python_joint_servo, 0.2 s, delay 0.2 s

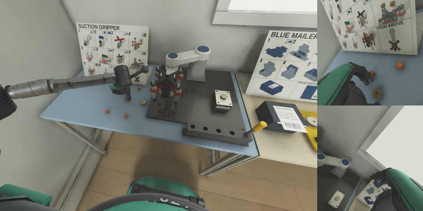R joints 117 45 -53 94 78 -114 42, 478 -213 498, 0 -1 -100, 100 0 0, 96, tips 15 -12 123, 21 106 124, 4 106 125, -13 107 122, -28 104 102. L joints 78 57 -89 110 38 -89 108, 513 275 25, 0 0 -100, -65 -76 0, 45, tips 15 -17 125, 23 -77 125, 6 -77 125, -10 -40 66, -22 -39 60. Torso joints 230. Base. Head 11 45. Camera 139 16 481, 59 14 -80, 19 -98 -3
right.servo_j([2.042, 0.780, -0.927, 1.640, 1.353, -1.994, 0.737])
right.gripper.move(0.096)
right.move_thumb(0.015, -0.012, 0.123)
right.move_index(0.021, 0.106, 0.124)
right.move_middle(0.004, 0.106, 0.125)
right.move_ring(-0.013, 0.107, 0.122)
right.move_little(-0.028, 0.104, 0.102)
left.servo_j([1.362, 0.992, -1.559, 1.916, 0.666, -1.556, 1.883])
left.gripper.move(0.045)
left.move_thumb(0.015, -0.017, 0.125)
left.move_index(0.023, -0.077, 0.125)
left.move_middle(0.006, -0.077, 0.125)
left.move_ring(-0.010, -0.040, 0.066)
left.move_little(-0.022, -0.039, 0.060)
torso.move(0.230)
base.move(0.000, 0.000, 0.000)
head.move(0.194, 0.784)

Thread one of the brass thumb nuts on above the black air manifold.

left.servo_j([1.348, 0.987, -1.563, 1.907, 0.655, -1.545, 1.889])
left.gripper.move(0.039)
left.move_thumb(0.015, -0.021, 0.125)
left.move_index(0.023, -0.073, 0.125)
left.move_middle(0.006, -0.073, 0.125)
left.move_little(-0.021, -0.039, 0.059)
